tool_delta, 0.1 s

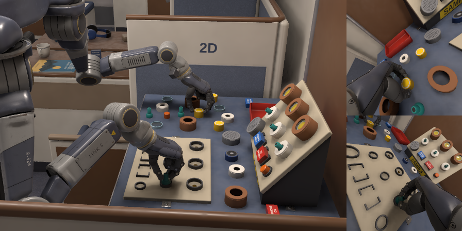R -19 652 930, 2 100 0, 90 -2 43, 11, tips 15 33 124, 24 59 125, 6 59 125, -10 42 57, -22 42 52. L 94 671 1363, 0 100 0, -100 0 7, 32, tips 15 -24 124, 24 -70 125, 6 -71 125, -10 -40 66, -21 -39 59. Base. Camera 699, 0 46 89, 100 0 0

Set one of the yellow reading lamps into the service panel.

R499500496500500500517t500489500i500512500m500512500r500499503l501499503 L500500500500500500496t500498500i500503500m500502500r500499500l500500501 B500500500
